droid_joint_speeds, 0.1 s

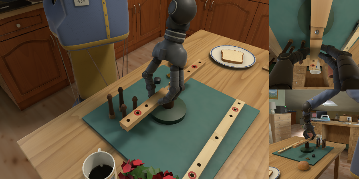R joints 126 -2 -123 100 -74 20 157, 740 51 131, 19 -34 -92, 90 42 3, 26, tips 0 -23 176, 15 26 177, -15 25 178. Torso joints 513. Camera 1164 -199 577, -70 28 -65, 39 92 -2

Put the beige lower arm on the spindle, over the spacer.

[-0.03, -0.01, -0.01, -0.01, 0.01, -0.02, 0.01, 0.93, 0.000, 0.000, 0.000, 0.000, 0.000, 0.000, 0.000, 0.000, 0.000, 0.000]
